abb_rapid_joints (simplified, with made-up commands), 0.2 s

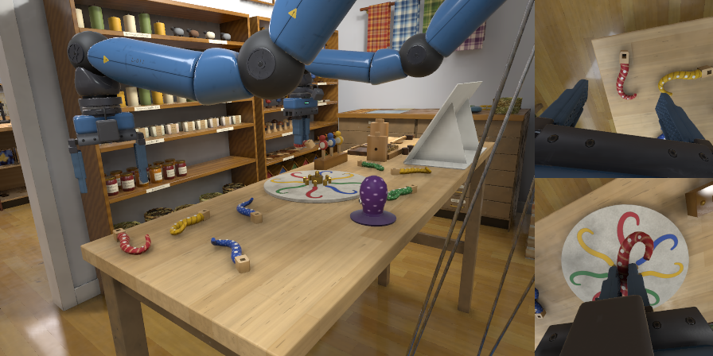R joints -20 36 63 0 -99 18, 611 -21 128, 0 1 -100, 3 -100 -1, 14. L joints 36 31 73 0 -103 138, 514 530 130, 0 0 -100, -10 -99 0, 94. Torso joints 784. Base. Camera -167 661 285, 79 -56 -25, -59 -81 -5
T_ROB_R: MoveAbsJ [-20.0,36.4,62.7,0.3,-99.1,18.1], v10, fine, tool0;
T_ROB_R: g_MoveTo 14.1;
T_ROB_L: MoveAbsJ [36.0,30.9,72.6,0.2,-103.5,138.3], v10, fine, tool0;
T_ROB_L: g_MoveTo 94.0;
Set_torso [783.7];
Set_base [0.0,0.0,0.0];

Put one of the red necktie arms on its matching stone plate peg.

T_ROB_R: MoveAbsJ [-20.0,36.4,63.8,0.3,-100.1,18.0], v150, fine, tool0;
T_ROB_R: g_MoveTo 0.4;
T_ROB_L: MoveAbsJ [36.0,31.1,73.3,0.2,-104.3,138.3], v150, fine, tool0;
Set_torso [758.5];
